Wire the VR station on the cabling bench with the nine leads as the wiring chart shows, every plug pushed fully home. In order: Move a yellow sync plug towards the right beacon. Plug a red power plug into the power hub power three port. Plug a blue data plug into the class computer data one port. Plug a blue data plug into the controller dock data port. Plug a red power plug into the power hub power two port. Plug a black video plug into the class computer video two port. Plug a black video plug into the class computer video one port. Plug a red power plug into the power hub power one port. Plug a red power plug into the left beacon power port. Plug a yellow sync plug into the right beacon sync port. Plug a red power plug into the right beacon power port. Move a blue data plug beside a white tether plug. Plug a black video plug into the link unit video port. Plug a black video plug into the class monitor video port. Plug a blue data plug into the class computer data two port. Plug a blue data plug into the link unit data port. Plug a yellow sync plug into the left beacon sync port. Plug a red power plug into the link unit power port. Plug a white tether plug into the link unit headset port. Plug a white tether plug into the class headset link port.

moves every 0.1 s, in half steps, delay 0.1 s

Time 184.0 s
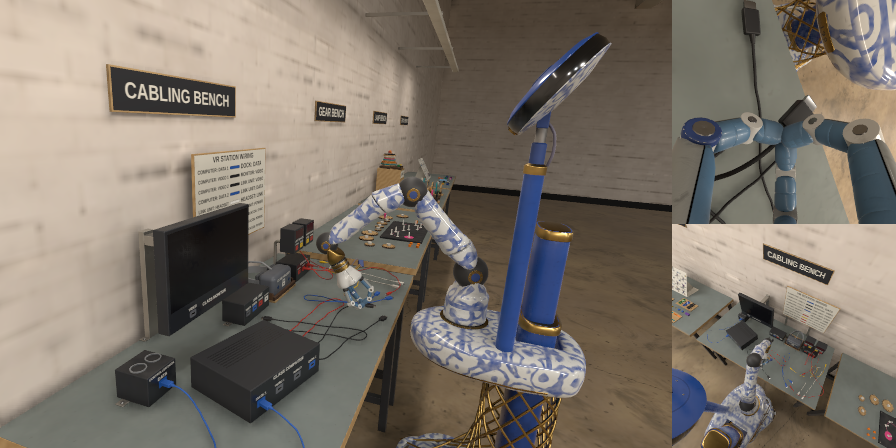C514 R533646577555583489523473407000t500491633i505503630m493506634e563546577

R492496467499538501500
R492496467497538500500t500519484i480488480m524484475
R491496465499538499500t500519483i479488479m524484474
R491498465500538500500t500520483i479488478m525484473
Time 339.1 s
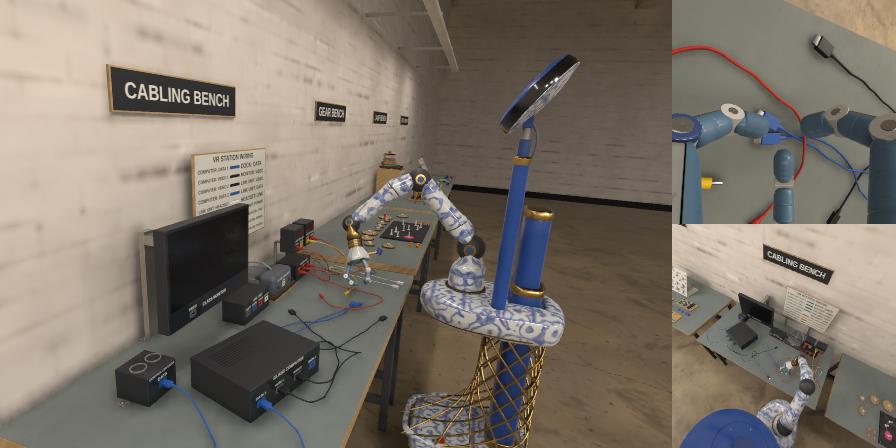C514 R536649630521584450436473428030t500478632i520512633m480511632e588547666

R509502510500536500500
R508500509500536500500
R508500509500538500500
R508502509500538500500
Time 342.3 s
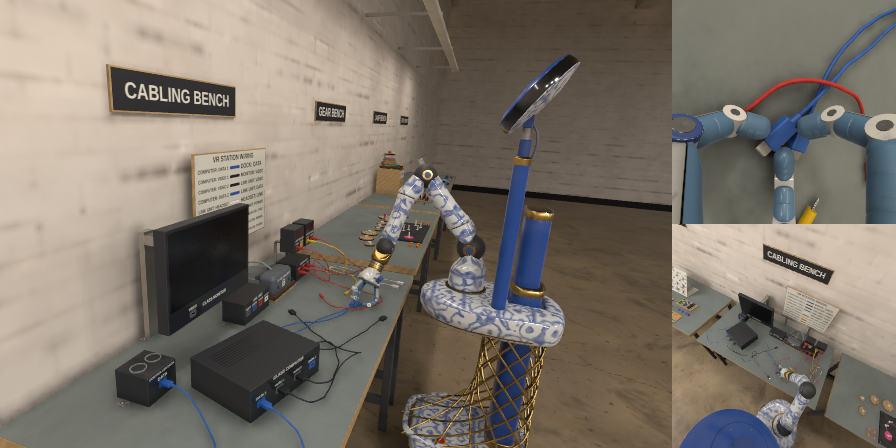C514 R531667626460584463411473536025t500479632i518510633m482510632e593543665

Rt500505500i496498500m504498500
Rm504497500
Rt500504500i496497500m504497500
Rt500499500i496497500m500499500
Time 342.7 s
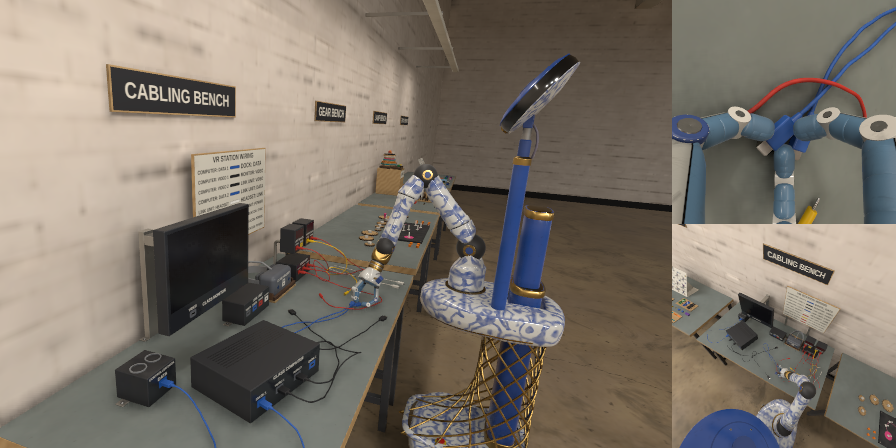C514 R532667626460584463411473536019t500483633i514509633m485509633e593543665

Ri496497500m500500499
Ri495498500
Ri495498500
R500500500i495498500
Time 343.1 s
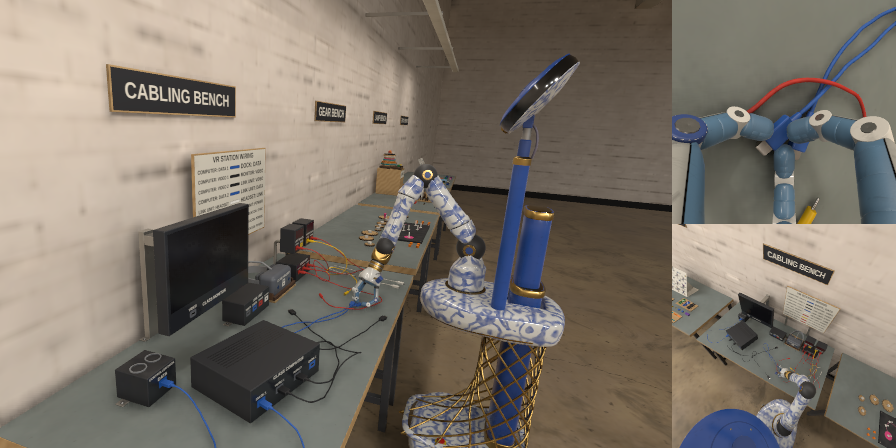C514 R531667626460584463411473536015t500482632i509505633m485509633e593543665

Ri496497500
Ri496497500
Ri495497500
Rt500502500i498499498m502498499
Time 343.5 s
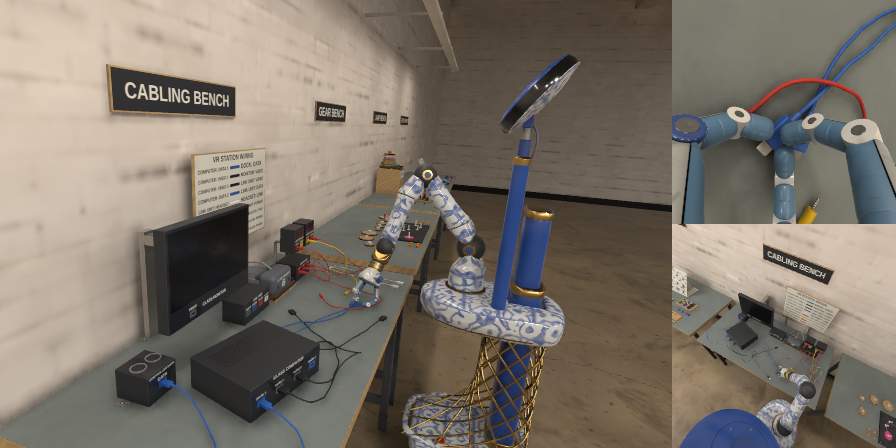C514 R531667626460584463411473536012t500482632i505503633m485509633e593543665

Rt500504498i496498496m505497497
Rt500505498i496498496
Ri496498497m505496497
Rt500505498i497498498m506495497
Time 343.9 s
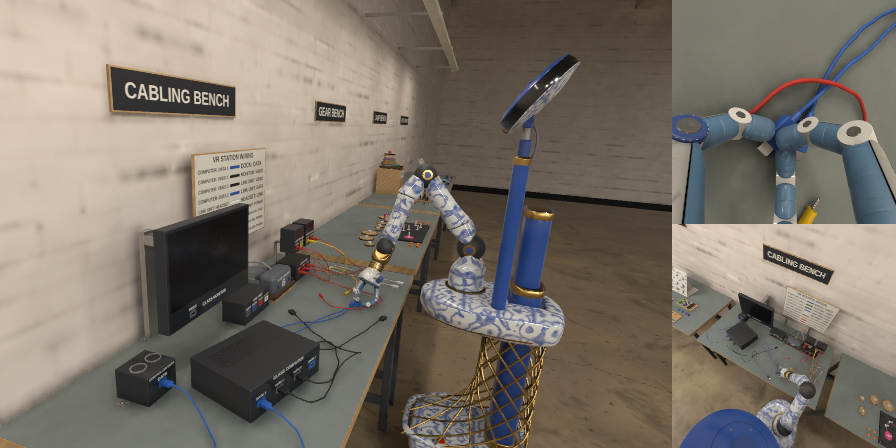C514 R532667626460584463411473536008t500483632i501501630m486510632e593543665

R500498500
R500494503i499500500m505495497
R508482515500496500500i499499500m505494496
R516472526500494500500t500506497i498499499m506493495e536490549
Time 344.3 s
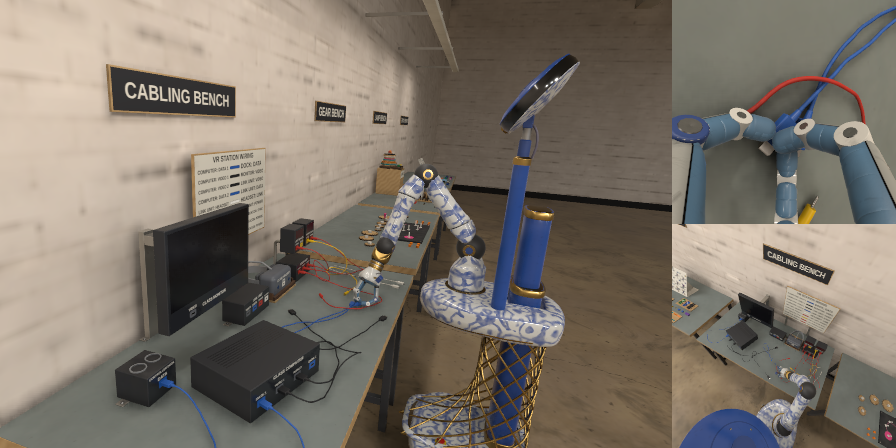C514 R532666626460584463410473535007t500484633i499499629m487511633e593543665

R520478541500492500500t500507496i497498498m507493494e535488533
R524492545500492500500t500508496i497498498m509492494
R526498547500492500500t500508495i496498497m509491493
R527498545499490499500t500507496i499500500m507492495
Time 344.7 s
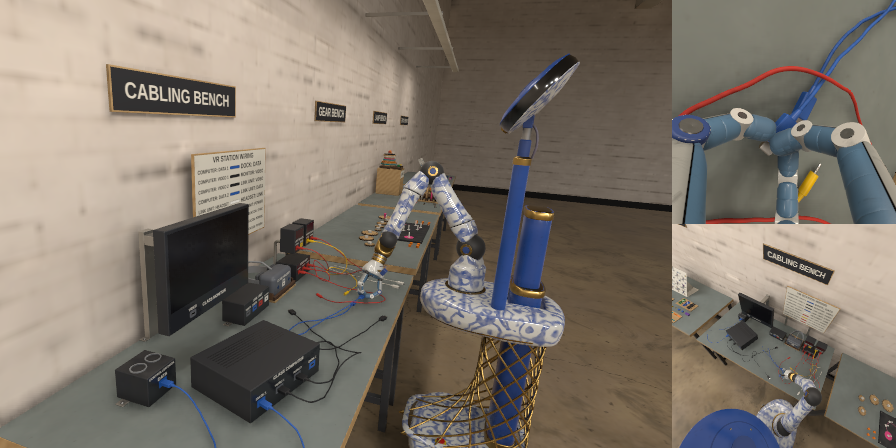C514 R536662635462584461409472530008t500484633i496498627m489511633e600540673

R529500547499490499500i501501501m504491495
R529500547501492499500t500507495i502501502m503490495
R526500547501492499500m502490496
R526500547500490500500i502501502
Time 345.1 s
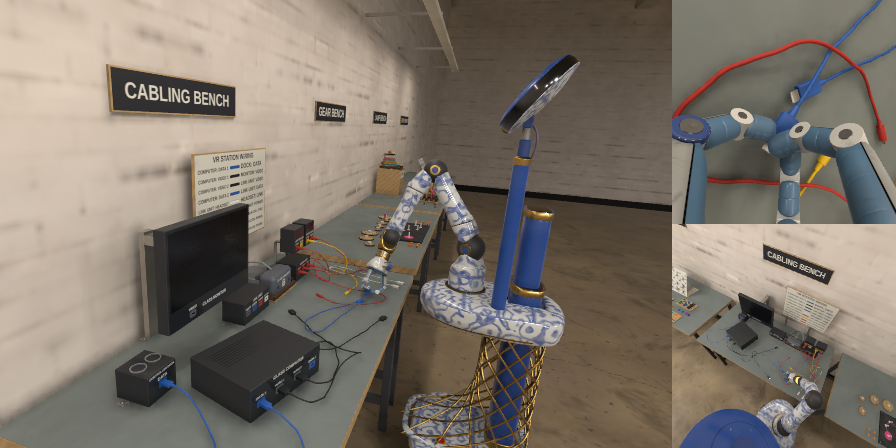C514 R543662647465584458407473523008t500484633i496498626m491512632e605538674

R526500547500490500500
R526500547499492499500
R526502547499492499500
R524502545500492500500m501489496
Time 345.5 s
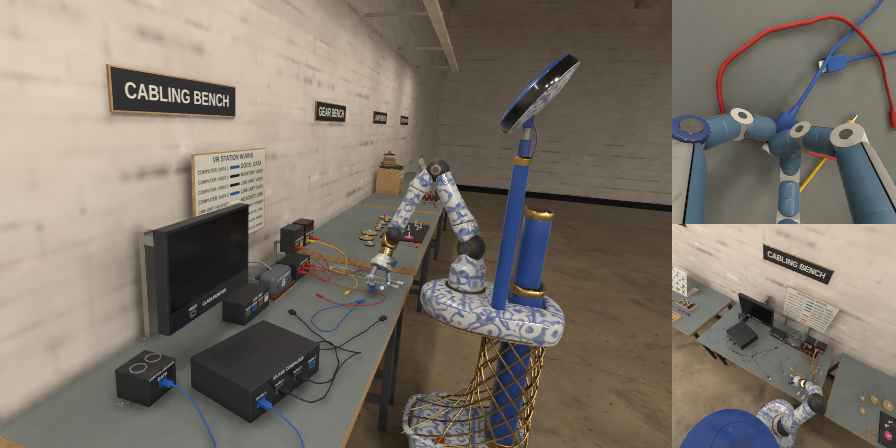C514 R548662656468584456405473518008t500484633i496498626m491512632e607538677

R523502541501492499500
R522504537501492499500
R518506535500494500500
R517506533500494500500
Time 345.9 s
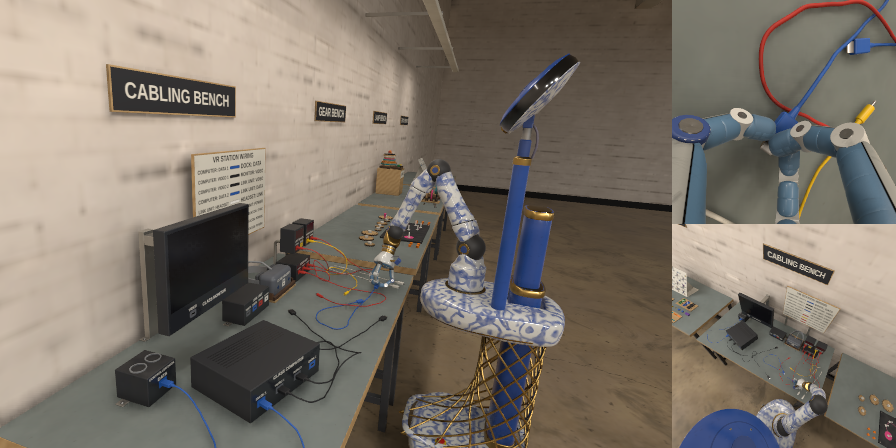C514 R554663666470584454405473511008t500484633i496498627m489511633e609539681

R514516525500494500500i502501503m503489495
R509524513500494500500
R503518506
R501506501501500499500
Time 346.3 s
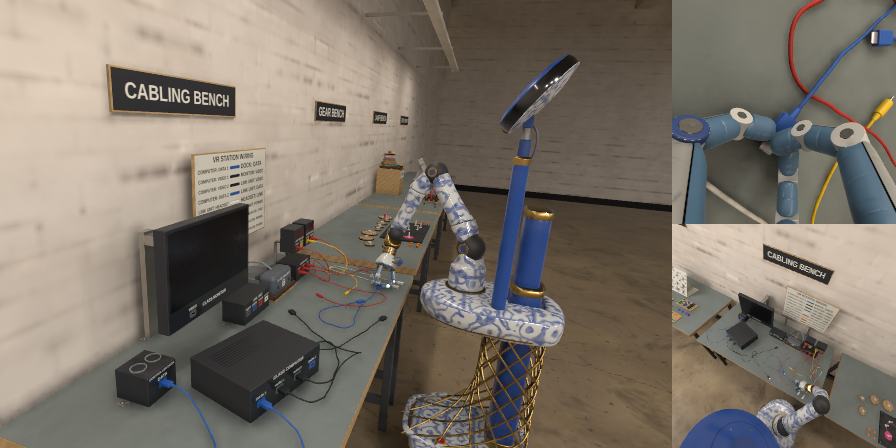C514 R556667670472584453404473508008t500484633i497498628m489511633e608541685

R500500500t500508494i500500501m505488493
Rt500508495i501500501m504488494
Rt500506496m504491495
Rt500502499i501500500m501497499
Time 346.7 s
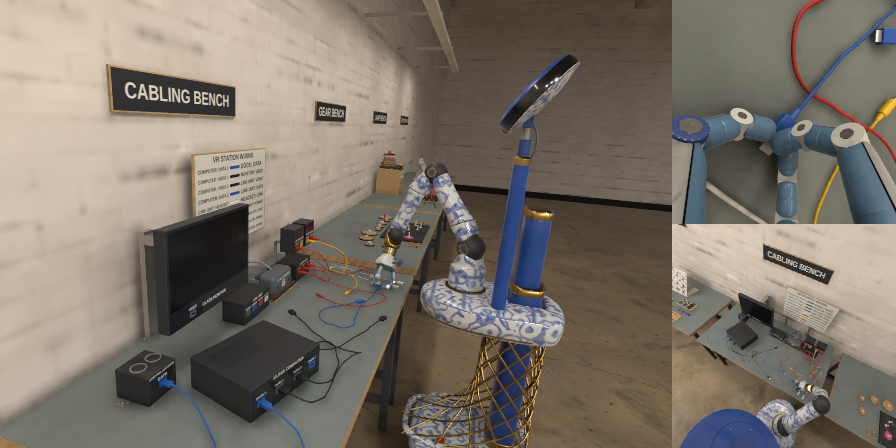C514 R556667670472584453404473508008t500484633i497498628m488511633e608542685

Rt500499500m500501500
Rt500498500i501501500m499501500
Rt500497500i502501500m498501500
Rt500497500i503502500m497501500
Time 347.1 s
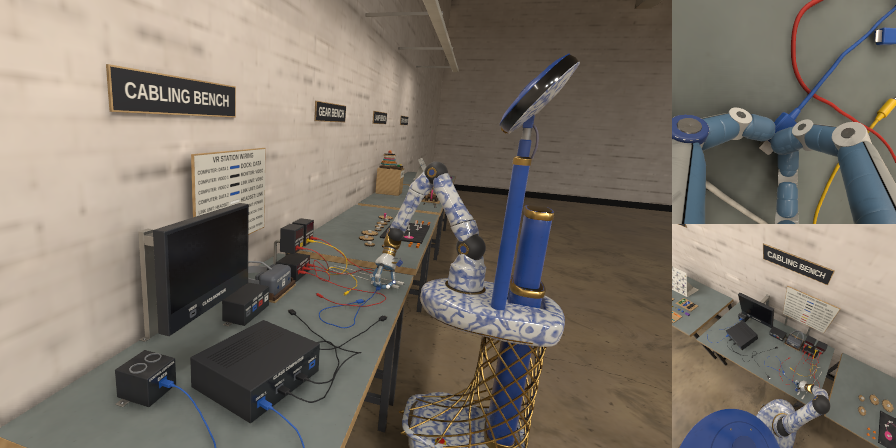C514 R556667670472584453404473508009t500483633i498499628m487512633e608542685

Rt500494500i512507503m493502500
Rt500493500i519511504m492502500
Rt500497499i517510503m495500499
Rm499499499
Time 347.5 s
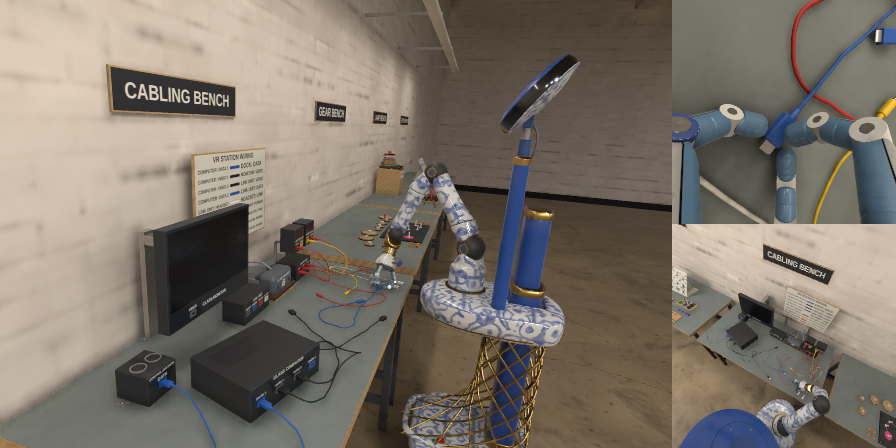C514 R556667670472584453404473508025t500476633i511507631m480513633e608542685

Rt500502500i505503501m501498499
hold
Rm500499500
R500498500
R500494500
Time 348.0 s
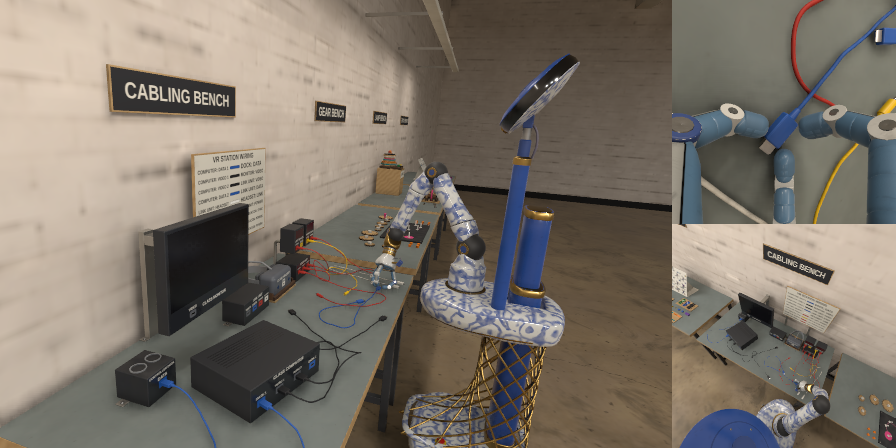C514 R556667670472584453404473508029t500477633i519511632m480511632e608542685

R500480500500496500500i501500500
R499464496500488500500
R498462489500478500500
R495468480500468500500
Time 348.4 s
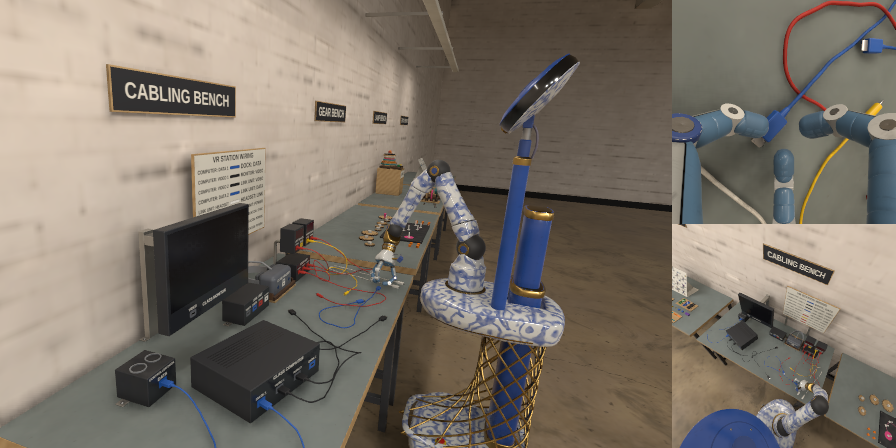C514 R556661669475584452404473502029t500477633i520511632m480511633e609539682

R494472476499464499500
R494474473499464499500
R493476471500464500500
R493478468499462501500
